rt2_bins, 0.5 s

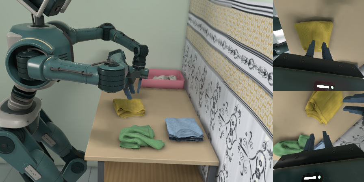R 421 4 140, 34 28 -90, 38 83 41, 29. L 451 169 95, -9 -9 -99, 99 -13 -8, 24. Base. Camera 344 -1238 646, 8 93 -37, 100 -6 6

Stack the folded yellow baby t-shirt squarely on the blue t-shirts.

0 141 144 115 125 167 79 181 134 134 123 126 133 137 200 128 128 128
